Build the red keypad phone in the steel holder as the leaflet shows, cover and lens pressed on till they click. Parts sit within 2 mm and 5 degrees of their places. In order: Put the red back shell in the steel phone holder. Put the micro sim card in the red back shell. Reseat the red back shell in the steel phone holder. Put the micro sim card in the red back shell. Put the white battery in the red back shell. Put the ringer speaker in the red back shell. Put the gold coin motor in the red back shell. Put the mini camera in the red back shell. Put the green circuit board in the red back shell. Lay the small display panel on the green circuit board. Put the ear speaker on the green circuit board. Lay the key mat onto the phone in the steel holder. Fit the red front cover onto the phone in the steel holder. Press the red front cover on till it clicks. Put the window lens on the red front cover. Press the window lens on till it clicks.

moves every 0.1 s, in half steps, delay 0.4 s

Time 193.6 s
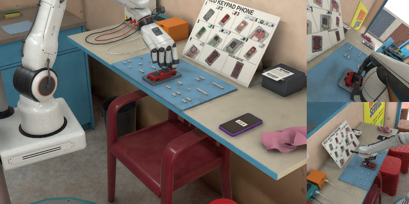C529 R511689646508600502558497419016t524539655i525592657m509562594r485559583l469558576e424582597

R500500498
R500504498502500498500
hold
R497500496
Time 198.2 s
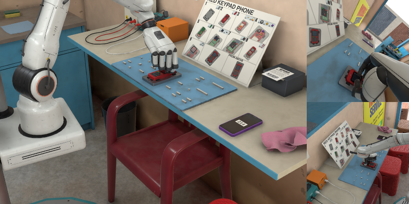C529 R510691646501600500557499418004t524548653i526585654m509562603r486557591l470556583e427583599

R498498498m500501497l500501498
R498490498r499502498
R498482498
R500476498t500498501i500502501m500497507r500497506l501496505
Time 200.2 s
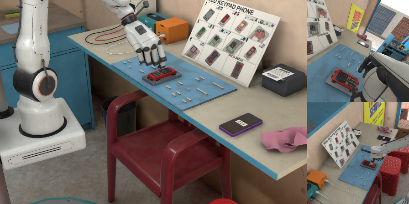C529 R495677635522596515558500419036t520527664i522607666m509562606r486557594l470555585e404572573

R450468463
R467476476498500500500t502499500
R481486485
hold
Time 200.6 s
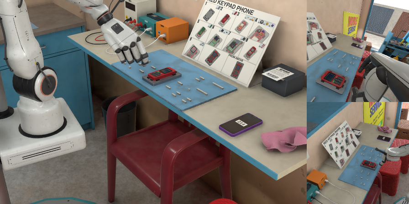C529 R480667624532592522558500419037t519527666i521608667m509562606r486557594l470555585e390573550

hold
hold
hold
hold
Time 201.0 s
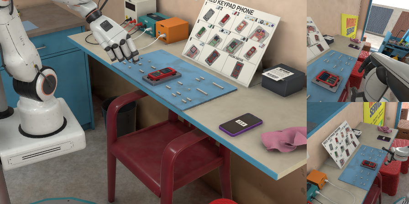C529 R475664620532592522558499419038t521526666i521608667m509562606r486557594l470555585e387575543

hold
R500500500
hold
hold
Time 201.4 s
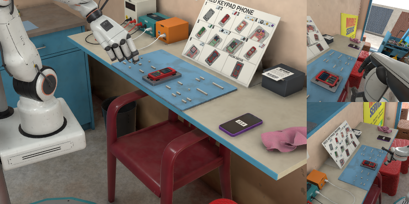C529 R475664621532592522558499419038t521526666i521608667m509562606r486557594l470555585e387575544

hold
hold
hold
hold
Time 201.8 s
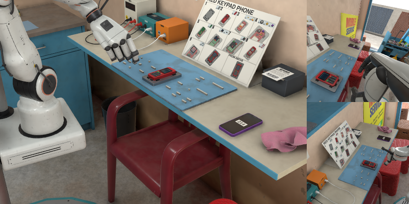C529 R475664621532592521558499419038t521526666i521608667m509562606r486557594l470555585e387575544

hold
hold
hold
hold
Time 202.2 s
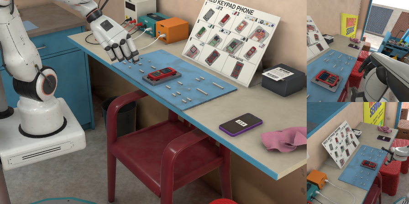C529 R475664621532592521558499419038t521526666i521608667m509562606r486557594l470555585e387575544

done
